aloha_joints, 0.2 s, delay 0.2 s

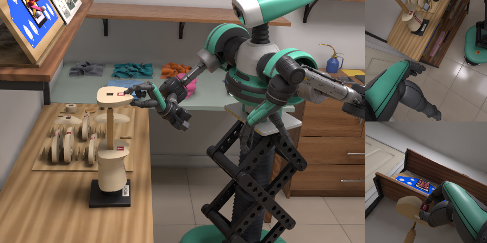R joints 55 8 -73 89 -77 -76 92, 580 70 372, 100 -9 1, -1 -1 100, 3, tips 15 35 124, 15 61 125, 7 45 64, -10 42 56, -22 41 51. L joints 70 97 -42 97 108 -101 -43, 338 494 362, -23 27 -93, -60 72 36, 96, tips 15 12 123, 21 -106 124, 4 -106 125, -13 -107 122, -28 -104 102. Torso joints 285. Base. Camera 1071 1352 910, -43 -80 -41, -89 45 6
[1.213, 1.690, -0.725, 1.701, 1.893, -1.771, -0.758, 1.00, 0.015, 0.012, 0.123, 0.021, -0.106, 0.124, 0.004, -0.106, 0.125, -0.013, -0.107, 0.122, -0.028, -0.104, 0.102, 0.959, 0.133, -1.277, 1.548, -1.339, -1.330, 1.607, 0.03, 0.015, 0.035, 0.124, 0.015, 0.061, 0.125, 0.007, 0.045, 0.064, -0.010, 0.042, 0.056, -0.022, 0.041, 0.051, 0.285, 0.000, 0.000, 0.000]

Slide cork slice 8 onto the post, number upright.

[1.213, 1.689, -0.725, 1.701, 1.893, -1.771, -0.758, 1.00, 0.015, 0.012, 0.123, 0.021, -0.106, 0.124, 0.004, -0.106, 0.125, -0.013, -0.107, 0.122, -0.028, -0.104, 0.102, 0.951, 0.131, -1.297, 1.515, -1.378, -1.344, 1.638, 0.00, 0.016, 0.049, 0.119, 0.017, 0.048, 0.121, 0.007, 0.045, 0.064, -0.010, 0.042, 0.057, -0.021, 0.041, 0.051, 0.285, 0.000, 0.000, 0.000]
